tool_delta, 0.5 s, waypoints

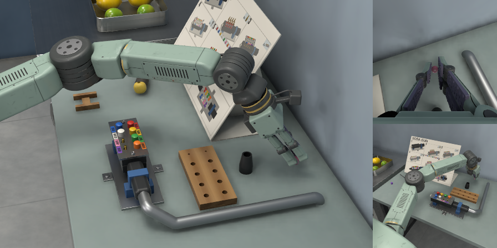R 238 850 1043, 58 82 -5, -10 0 -100, 14. Camera 905, 0 60 80, 100 0 0

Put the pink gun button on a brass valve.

R450504398494499507486
